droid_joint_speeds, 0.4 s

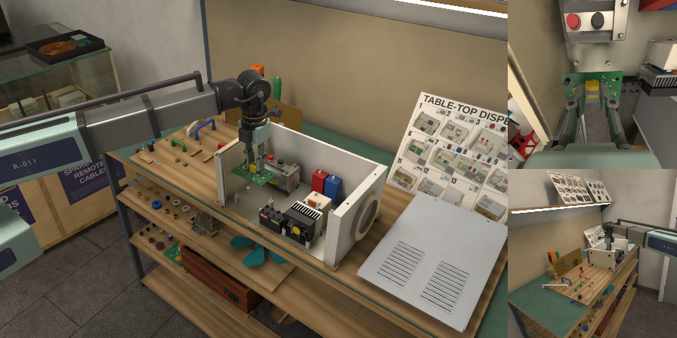R joints 28 94 123 126 0 -94 -28, 675 -331 159, 0 0 -100, 0 -100 0, 23. Torso joints 701. Base. Camera -33 -926 829, 61 52 -60, 63 -77 -2

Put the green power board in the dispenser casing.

[0.00, -0.17, -0.001, -0.001, 0.00, 0.17, 0.00, 0.87, 0.000, 0.000, 0.000, 0.000]
